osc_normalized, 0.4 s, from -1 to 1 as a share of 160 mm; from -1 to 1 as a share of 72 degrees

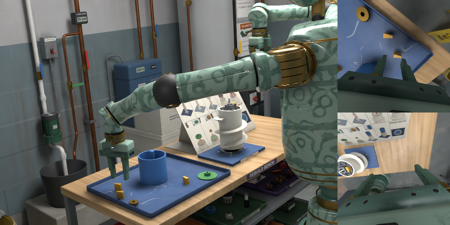R 426 -331 317, 0 0 -100, 0 -100 0, 110. L 589 384 59, 0 -1 -100, 97 24 0, 39. Base. Camera -400 1300 613, 62 -75 -25, -78 -62 -8

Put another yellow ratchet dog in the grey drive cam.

[0.000, 0.000, 0.000, 0.000, 0.000, 0.000, -1.00, 0.058, 0.042, -0.087, 0.001, -0.006, 0.034, 0.29, 0.000, 0.000, 0.000]
